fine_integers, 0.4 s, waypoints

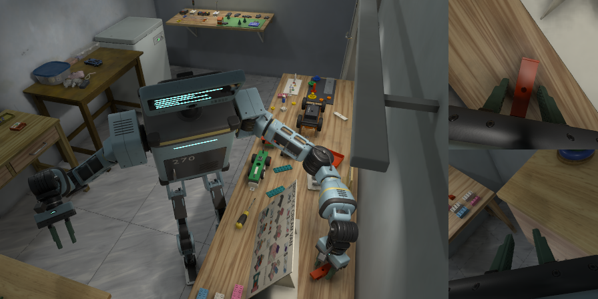R 373 -493 255, 67 15 -72, 22 -98 0, 32. L 613 343 35, 4 -21 -98, -98 -19 0, 49. Base. Camera 1099 -129 1127, -74 19 -64, 28 96 -4
37268,-49253,25529,-28256,-3097,-11334,3244,61288,34320,3531,23052,-19116,2556,4901,0,0,0

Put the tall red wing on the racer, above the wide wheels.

37272,-49254,25522,-28256,-3098,-11333,3244,61269,34333,3531,23060,-19114,2554,1701,2,-2,-1
